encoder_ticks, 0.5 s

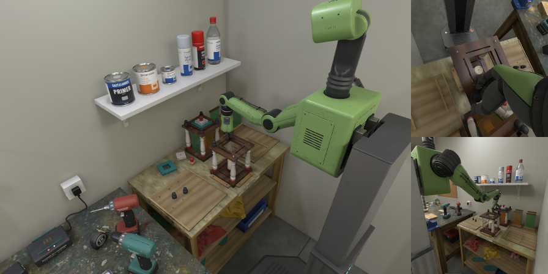R joints 47 -4 51 -100 -126, 629 -157 238, 36 -43 -83, -52 65 -56, 38, tips 15 20 125, 24 73 126, 6 73 125, -10 40 66. Torso joints 868. Base. Camera -215 698 1067, 63 -51 -58, -65 -76 -5
2588,2002,2632,911,613,38,15,20,125,24,73,126,6,73,125,-10,40,66,868,0,0,2048

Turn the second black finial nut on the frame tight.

2542,2017,2721,857,183,38,15,20,124,24,73,125,6,73,125,-10,40,65,868,0,0,2048
